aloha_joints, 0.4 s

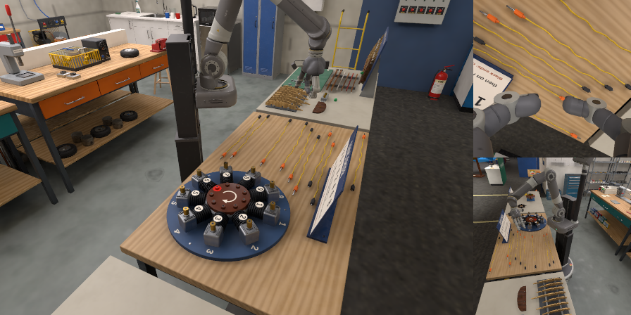R joints 10 13 -13 112 -14 64 -133, 493 -176 1164, 0 0 -100, 0 100 0, 24, tips 0 -25 158, 30 116 165, 0 22 160, -30 116 165. Torso joints 880. Base. Camera 62 -1384 1644, 6 83 -56, 100 -8 0
[0.180, 0.227, -0.233, 1.963, -0.241, 1.123, -2.319, 0.16, 0.000, -0.025, 0.158, 0.030, 0.116, 0.165, 0.000, 0.022, 0.160, -0.030, 0.116, 0.165, 0.880, 0.000, 0.000, 0.000]

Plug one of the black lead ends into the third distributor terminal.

[0.181, 0.225, -0.233, 1.965, -0.240, 1.122, -2.320, 0.16, 0.000, -0.025, 0.158, 0.030, 0.122, 0.160, 0.000, 0.022, 0.160, -0.030, 0.123, 0.159, 0.880, 0.064, -0.006, -0.211]
